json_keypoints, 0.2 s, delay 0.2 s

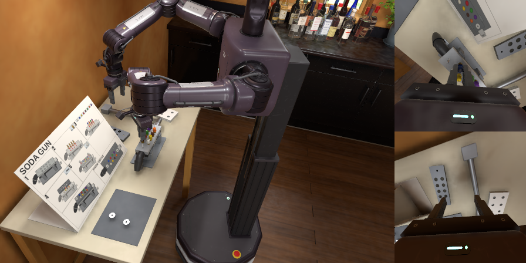R 565 -202 1016, 0 0 -100, -45 -89 0, 68. L 433 22 980, 0 0 -100, 49 -87 0, 12. Base. Camera 314 929 1812, -9 -75 -66, -100 5 9
{"right": {"points": [565.2, -202.5, 1136.0, 585.0, -162.7, 1016.1, 545.5, -241.8, 1015.8]}, "left": {"points": [432.8, 21.9, 1100.4, 440.9, 8.3, 980.4, 425.3, 35.9, 980.4]}, "base": [0.0, 0.0, 0.000]}

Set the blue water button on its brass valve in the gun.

{"right": {"points": [565.3, -202.2, 1135.9, 585.1, -162.5, 1016.0, 545.6, -241.7, 1015.9]}, "left": {"points": [431.6, 21.8, 1090.1, 436.9, 13.3, 970.1, 427.1, 30.7, 970.1]}}
